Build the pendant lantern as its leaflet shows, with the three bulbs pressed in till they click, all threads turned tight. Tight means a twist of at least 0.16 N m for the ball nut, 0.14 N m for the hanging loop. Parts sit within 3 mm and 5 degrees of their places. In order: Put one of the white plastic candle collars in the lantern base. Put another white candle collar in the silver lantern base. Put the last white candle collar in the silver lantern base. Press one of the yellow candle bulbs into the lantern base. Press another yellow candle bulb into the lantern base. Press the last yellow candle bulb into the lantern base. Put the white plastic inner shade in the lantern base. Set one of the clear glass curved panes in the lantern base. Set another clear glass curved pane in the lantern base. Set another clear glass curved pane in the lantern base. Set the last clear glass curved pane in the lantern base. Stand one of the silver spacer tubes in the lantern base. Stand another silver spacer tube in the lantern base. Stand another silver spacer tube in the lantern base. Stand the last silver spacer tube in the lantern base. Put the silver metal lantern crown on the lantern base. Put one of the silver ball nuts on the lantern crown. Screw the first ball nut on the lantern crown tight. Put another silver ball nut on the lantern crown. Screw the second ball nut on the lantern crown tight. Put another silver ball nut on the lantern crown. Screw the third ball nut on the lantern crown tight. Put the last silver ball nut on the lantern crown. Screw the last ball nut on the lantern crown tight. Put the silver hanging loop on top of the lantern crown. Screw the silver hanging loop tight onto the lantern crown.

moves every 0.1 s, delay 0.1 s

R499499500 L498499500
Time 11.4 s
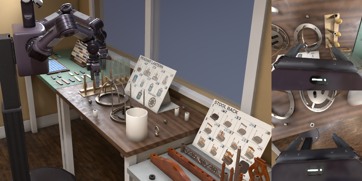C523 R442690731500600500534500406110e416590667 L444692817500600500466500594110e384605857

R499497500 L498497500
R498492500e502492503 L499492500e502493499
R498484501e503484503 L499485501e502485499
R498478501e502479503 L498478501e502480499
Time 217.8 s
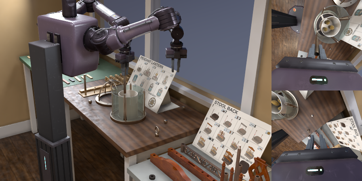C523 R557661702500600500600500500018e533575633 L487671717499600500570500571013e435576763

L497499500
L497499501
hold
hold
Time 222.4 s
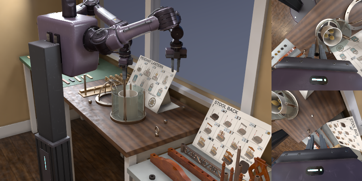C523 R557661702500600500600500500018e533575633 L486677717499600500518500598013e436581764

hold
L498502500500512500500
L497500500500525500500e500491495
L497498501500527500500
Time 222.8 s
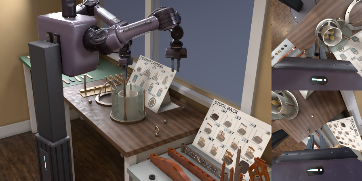C523 R557661702500600500600500500018e533575633 L486677717499600500524500597013e436581764

L497497501501521500500
L497498500501502500500
L497501500500484500500
L498503501500476501500
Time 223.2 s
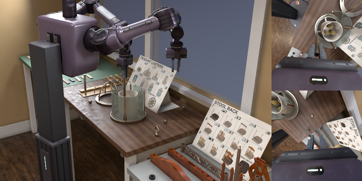C523 R557661702500600500600500500018e533575633 L486676717500600501547500588013e436578763

L498504501500476501500
L498504501500485500500
L497504500501495500500
hold
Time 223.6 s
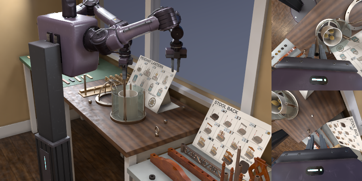C523 R557661702500600500600500500018e533575633 L486677717499600500518500598013e436582765

L498504501500500501500
hold
hold
L497502500501513500500e502495496
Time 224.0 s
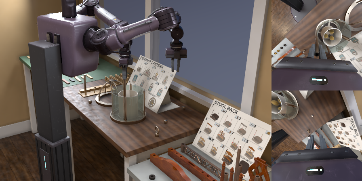C523 R557661702500600500600500500018e533575633 L486677717499600500517500599013e436582764

L497500499501525500500
L497498499500526500500
L497497498500521501500
L498498499500503501500
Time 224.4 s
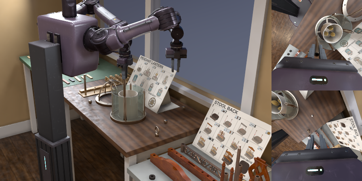C523 R557661702500600500600500500018e533575633 L486677717499600500547500589013e436578763

L497501499500484500500e502504500
L497503500500475500500
L497504500500476500500
L498504500499485501500
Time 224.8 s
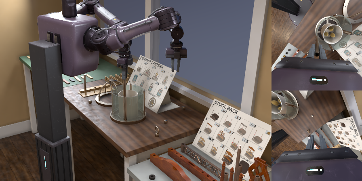C523 R557661702500600500600500500018e533575633 L486677717500600501525499597013e436581764

hold
L497504500500499501500
hold
hold
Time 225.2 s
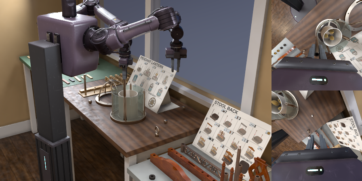C523 R557661702500600500600500500018e533575633 L486677717500600501516499599013e436581764

L497497500
L497490500
L497485500e497488497
L497485499e497486496
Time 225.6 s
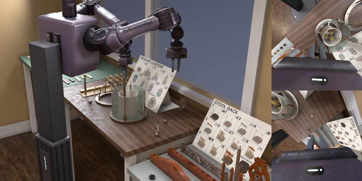C523 R557661702500600500600500500018e533575633 L486674717499600501516500599013e436579764

L498490499e498488496
Le500493496
hold
hold
